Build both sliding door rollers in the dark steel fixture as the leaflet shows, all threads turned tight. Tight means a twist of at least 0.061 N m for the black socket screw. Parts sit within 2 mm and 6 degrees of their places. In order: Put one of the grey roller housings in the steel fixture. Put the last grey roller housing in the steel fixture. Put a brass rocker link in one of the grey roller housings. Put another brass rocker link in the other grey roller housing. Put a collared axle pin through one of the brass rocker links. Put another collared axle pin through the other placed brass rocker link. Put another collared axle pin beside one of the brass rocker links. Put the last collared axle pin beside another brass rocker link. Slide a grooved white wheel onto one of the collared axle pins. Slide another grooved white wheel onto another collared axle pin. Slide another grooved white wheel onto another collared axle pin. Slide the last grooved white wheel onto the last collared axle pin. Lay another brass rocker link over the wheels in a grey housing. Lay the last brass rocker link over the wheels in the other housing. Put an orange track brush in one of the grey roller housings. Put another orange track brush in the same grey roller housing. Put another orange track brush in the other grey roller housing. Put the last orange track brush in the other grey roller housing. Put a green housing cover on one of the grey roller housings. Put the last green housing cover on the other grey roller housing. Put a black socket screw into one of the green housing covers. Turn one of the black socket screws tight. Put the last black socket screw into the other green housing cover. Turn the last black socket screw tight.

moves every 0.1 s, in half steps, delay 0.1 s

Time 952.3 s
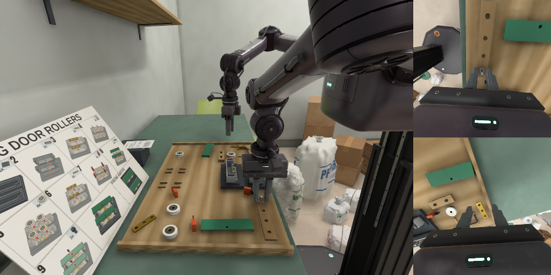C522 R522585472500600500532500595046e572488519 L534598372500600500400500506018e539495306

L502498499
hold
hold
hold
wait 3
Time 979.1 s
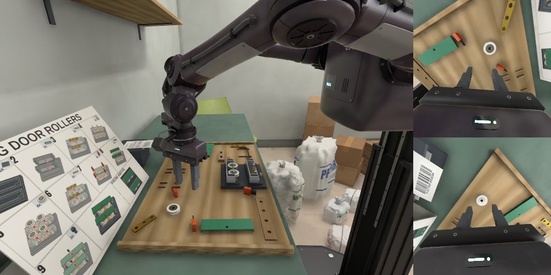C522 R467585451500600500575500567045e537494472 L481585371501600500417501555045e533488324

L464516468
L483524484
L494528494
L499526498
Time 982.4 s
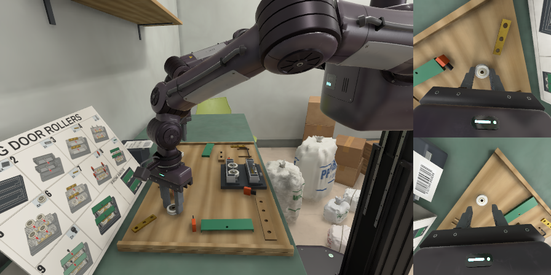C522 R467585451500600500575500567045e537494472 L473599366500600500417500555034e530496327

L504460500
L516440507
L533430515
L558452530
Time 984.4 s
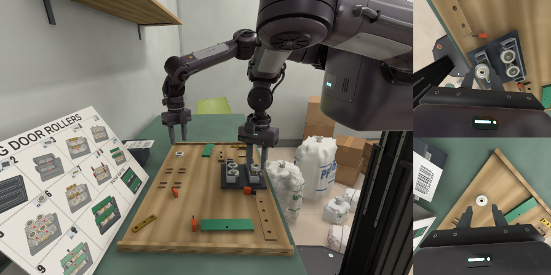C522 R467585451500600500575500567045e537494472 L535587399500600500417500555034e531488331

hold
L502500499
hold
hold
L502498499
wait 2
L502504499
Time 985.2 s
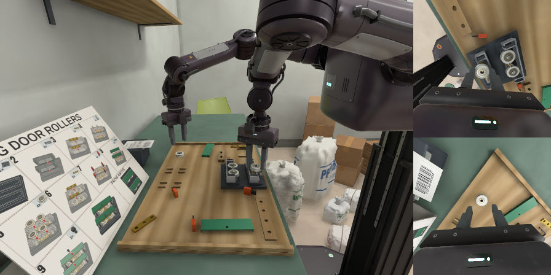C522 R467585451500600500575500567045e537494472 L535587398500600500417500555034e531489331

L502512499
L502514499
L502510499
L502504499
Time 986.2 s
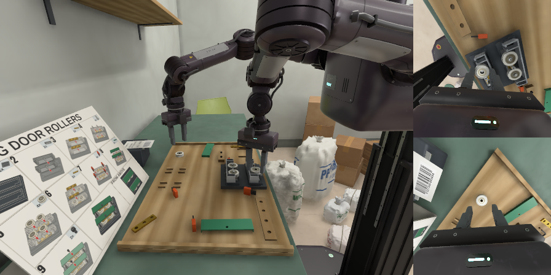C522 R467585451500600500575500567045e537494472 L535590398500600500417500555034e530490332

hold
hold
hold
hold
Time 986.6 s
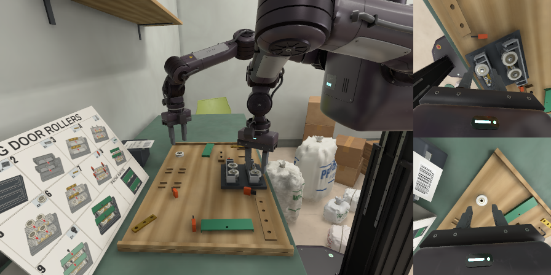C522 R467585451500600500575500567045e537494472 L535590398500600500417500555040e530490332

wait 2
R503516501 L499482498
R502530499 L491466494500500500484
R502532499 L463474478500502500500
R502526499 L432490460e511488465
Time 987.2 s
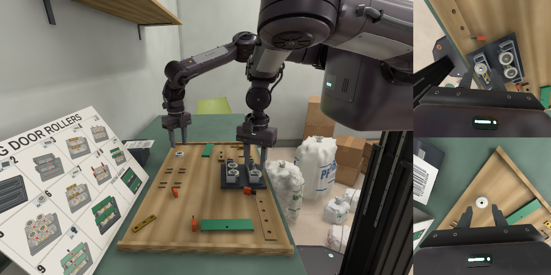C522 R467590451500600500575500567045e537497471 L533586397500600500417500556040e531488330

R502516499 L416496448500504500500e512490462
L413498448e509498466
L414498450500504500500e507498477
L414498450499504503500
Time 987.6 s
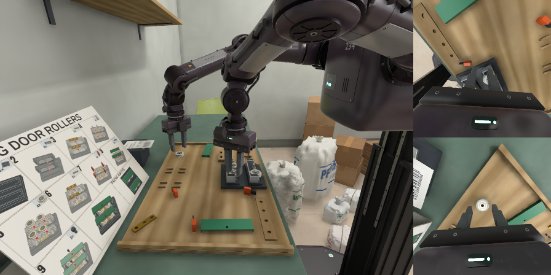C522 R467593451500600500575500567045e536499471 L514585386501600500418501557024e534486322

L414498450499504503500
L414500450500504500500
L414500450500504500500
L414498450
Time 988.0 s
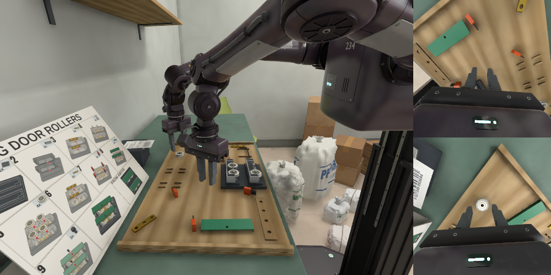C522 R467593451500600500575500567045e536499471 L495585375501600500420501560024e535487319

L414498450499504503500e491504524
L414498450e487506536
L416496451500504500500
L422498454500504500500
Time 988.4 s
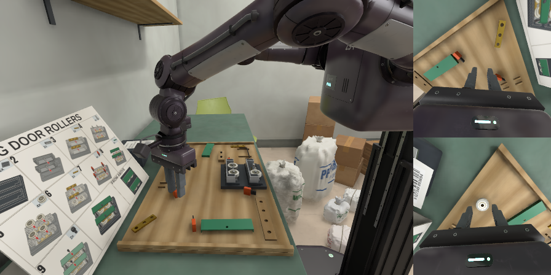C522 R467593451500600500575500567045e536499471 L475585363500600500422500562024e533487323

L438498465499502503500
L460498478499502503500e488528533
L484498489e492522521
Le496514512
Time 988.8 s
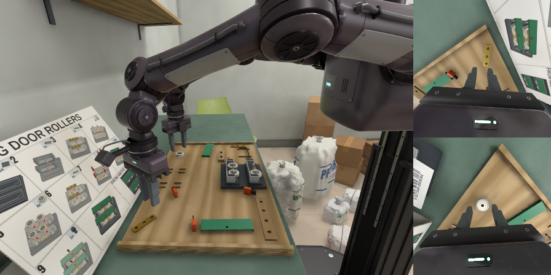C522 R467593451500600500575500567045e536499471 L462585356500600500423500564024e530492330

hold
hold
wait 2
R506500499 L504500500
hold
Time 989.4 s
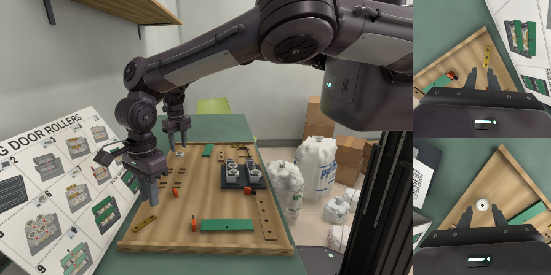C522 R467593451500600500575500567045e536499471 L462585356500600500423500564024e530492330

L504500500
R506498501
hold
hold
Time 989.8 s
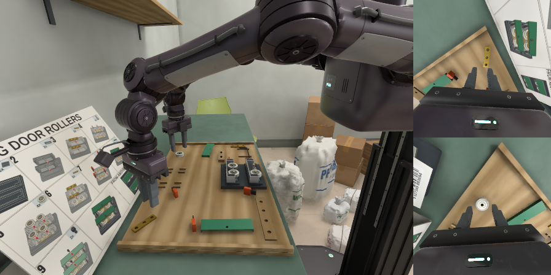C522 R467593451500600500575500567045e537499471 L462585356500600500423500564024e530493330

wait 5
R506512501
R504524502
R503526501
R504522500
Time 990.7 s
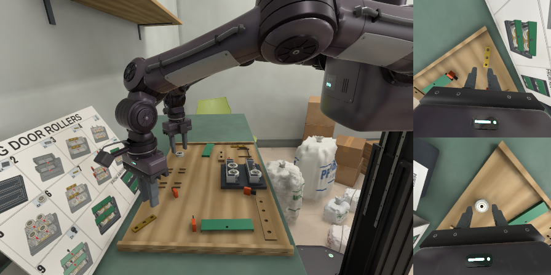C522 R467596451500600500575500567045e536501471 L462585356500600500423500564024e530493330

R504512500
hold
hold
R506498501500500500460
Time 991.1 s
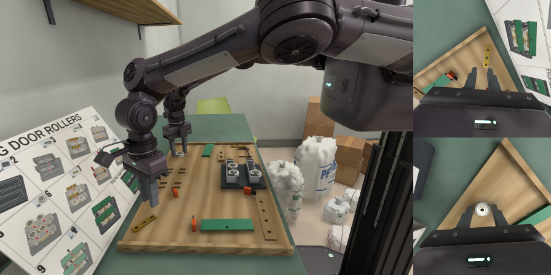C522 R467599451500600500575500567045e536503470 L462585356500600500423500564024e530493330

R506498501500500500460
R506498501500500500460
R504498500500500500460
R504498500500500500490
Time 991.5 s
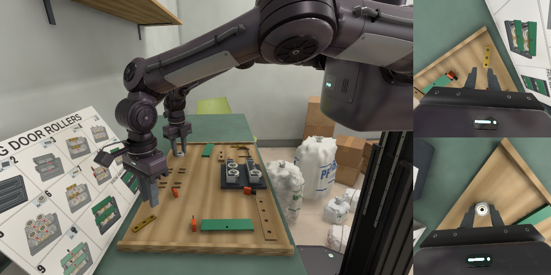C522 R467599451500600500575500567034e536503470 L462585356500600500423500564024e530493330

R504498500500500500490
R506498501500500500490
hold
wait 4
R504478500
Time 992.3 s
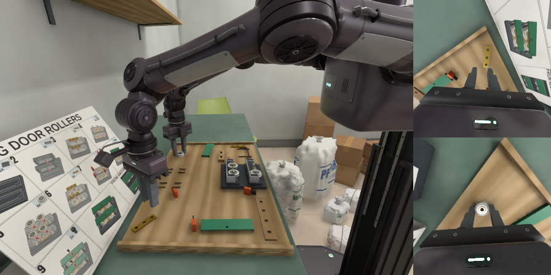C522 R467599451500600500574500567034e536503470 L462585356500600500423500564024e530493330

R508454497
R523438488
R546434476
R571456463e517460539
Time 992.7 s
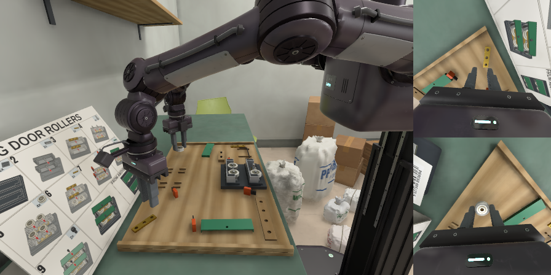C522 R469590450500600500575500567034e537497474 L462585356500600500423500564024e530493330

R589486450e517478539
R596500443e512490528
R596500443e510498524
R596498443e506500513
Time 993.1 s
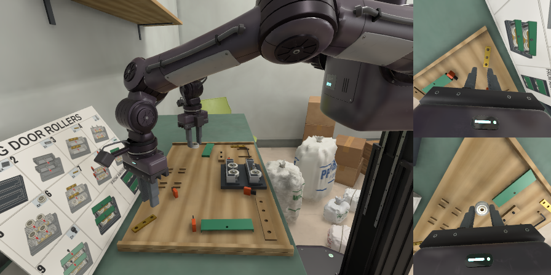C522 R487585439500600500575500567034e542490484 L462585356500600500423500564024e530493330

R597500444
R596498445
R595498444e497484483
R596500443e493480474
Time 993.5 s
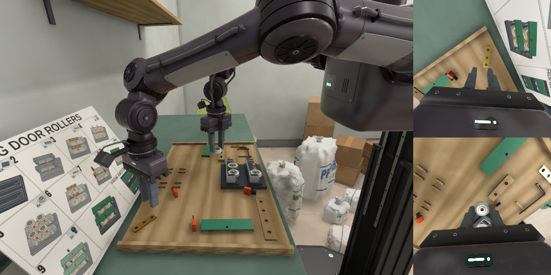C522 R508585427500600500575500567034e543490487 L462585356500600500423500564024e530493330

R595498444e490494473
R589498447
R581500452
R555508468
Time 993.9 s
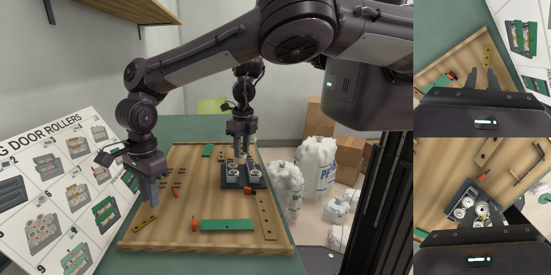C522 R529585414500600500575500567034e542487481 L462585356500600500423500564024e530493330

R528514485
R511510495
hold
hold
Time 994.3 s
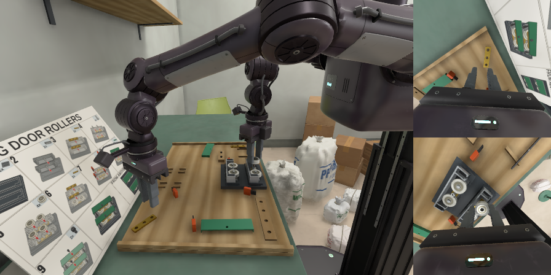C522 R536587410500600500575500567034e540489477 L462585356500600500423500564024e530493331

hold
hold
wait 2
R498498501
hold
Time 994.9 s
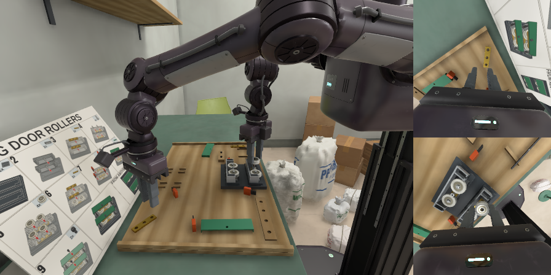C522 R536587410500600500575500567034e540489478 L462585356500600500423500564024e530493330

hold
hold
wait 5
R503506501
R500512500
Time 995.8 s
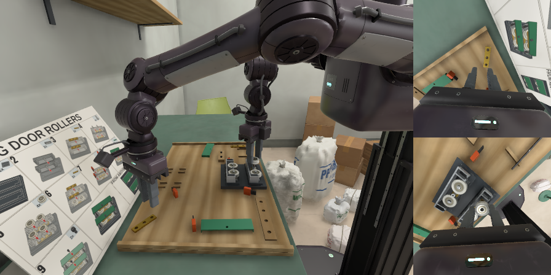C522 R536587410500600500575500567034e540489478 L462585356500600500423500564024e530493330

R500512500
R501510502
hold
R503500501
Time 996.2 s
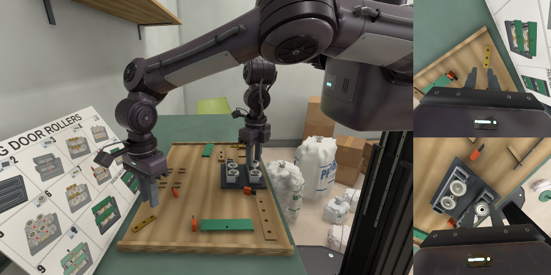C522 R536590410500600500575500567034e539491477 L462585356500600500423500564024e530493330

hold
hold
R503498501500500500510
R503498501500500500506
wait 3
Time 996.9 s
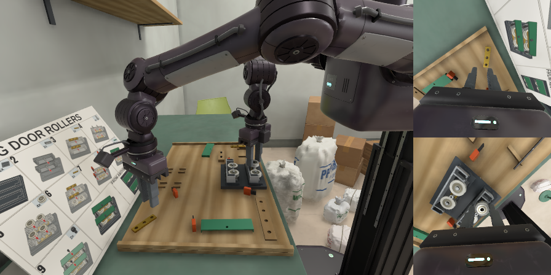C522 R536590410500600500575500567040e539491477 L462585356500600500423500564024e530493330

hold
hold
hold
R502482503 L496506498
R500468512500496500483 L488514496
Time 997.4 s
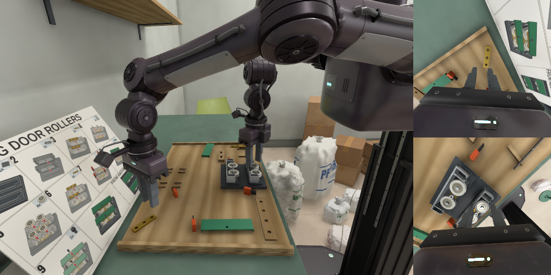C522 R536589410500600500575500567040e539491477 L462586356500600500423500564024e530493330

R497476544501482502500 L482520494
R496490578500468500500e532480567 L480524494
R494498596500460500500 L488524496
R493500599500458500500 L498518501
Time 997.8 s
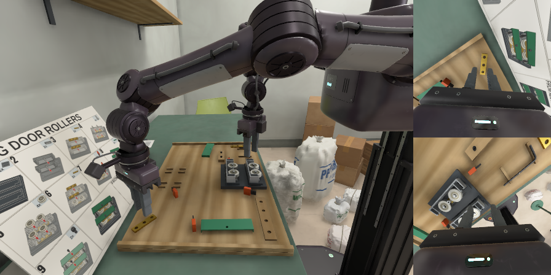C522 R534585422500600500562500579033e544487486 L457591354500600500423500564024e529498336

R495498598500458500500
R494498596500458500500 L506502499
R494500596500458500500e561496564
R492498597501458502500
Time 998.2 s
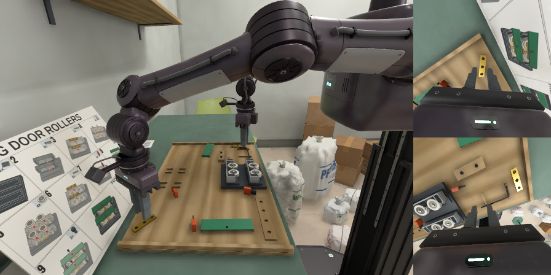C522 R532585444500600499533501594023e556486505 L457593355500600500423500564024e528500337

R494498596503458501500 L503498498
R494500589502460499500
R494498570500470500500
R498498546500480500500
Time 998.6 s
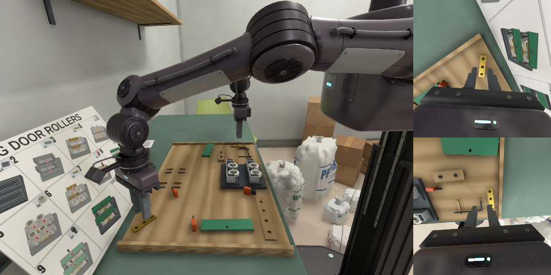C522 R530585464500600499504501600023e571487517 L457593355500600500423500564024e528500337

R499498522503488501500
hold
hold
hold
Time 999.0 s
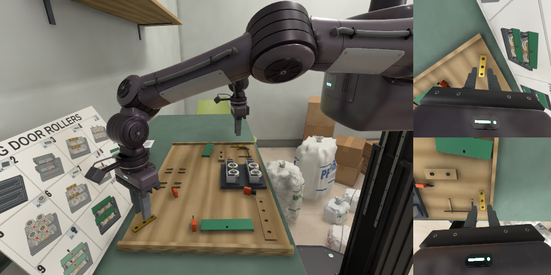C522 R530585469500600500496500600023e575488520 L457593354500600500423500564024e528500337

L504498500
hold
R503498498
hold
hold
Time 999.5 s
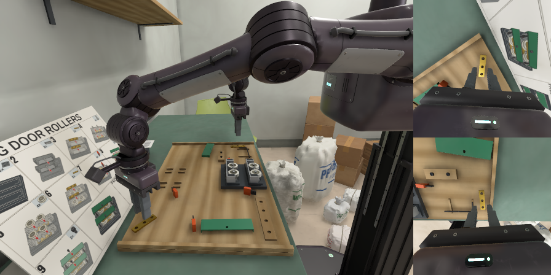C522 R530585469500600500496500600023e575488520 L457593355500600500423500564024e528500338

hold
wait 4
L504514500
L504530500
L504534500
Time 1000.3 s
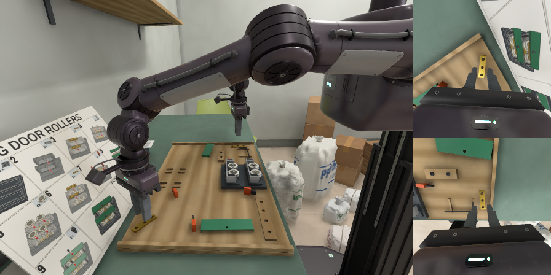C522 R530585469500600500496500600023e575488520 L457595355500600500423500564024e528501338

L503528498e497536518
L503514498
L505504497
hold
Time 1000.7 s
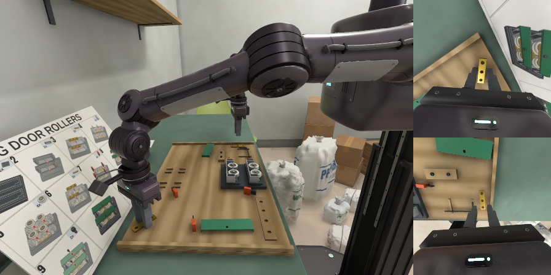C522 R530585469500600500496500600023e575488520 L457600355500600500423500564024e528506340

L506498499500500500476
hold
hold
hold
hold
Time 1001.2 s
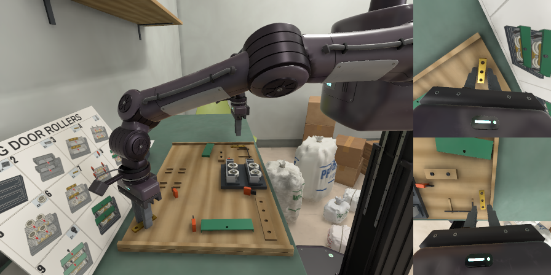C522 R530585469500600500496500600023e575488520 L457600355500600500423500564022e528506340

hold
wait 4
L507498496
hold
hold
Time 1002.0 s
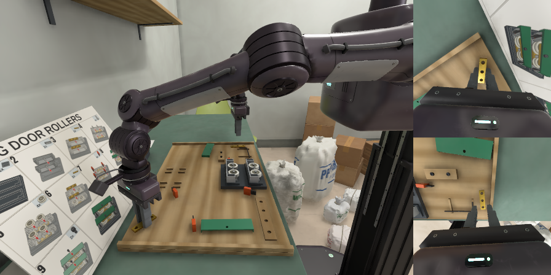C522 R530585469500600500496500600023e575488520 L457600355500600500423500564016e528506339

hold
L505476497
L507454500
L522436512500494500500
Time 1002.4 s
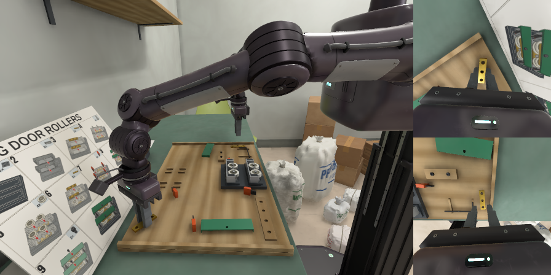C522 R530585469500600500496500600023e575488520 L457599355500600500423500564015e528505339

L543434527502488499500
L565456544502484499500
L582484560500478500500
L586498567500474500500
